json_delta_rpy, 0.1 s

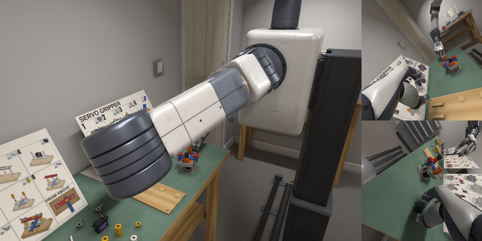R 389 -156 20, 27 0 -96, 1 100 1, 17, tips 15 30 124, 23 63 125, 6 62 125, -10 40 66, -21 39 60. L 421 226 162, 13 -38 -92, -27 87 -40, 30, tips 15 -24 125, 23 -69 126, 7 -69 125, -10 -41 66, -21 -39 60. Base. Camera -71 757 596, 48 -78 -39, -86 -52 -1

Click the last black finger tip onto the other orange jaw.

{"right": {"grip": 0.12, "thumb": {"thumb_x": 0.1, "thumb_y": 2.1, "thumb_z": 0.0}, "index": {"index_x": 0.0, "index_y": -1.6, "index_z": 0.0}, "middle": {"middle_x": 0.0, "middle_y": -1.6, "middle_z": -0.3}}}
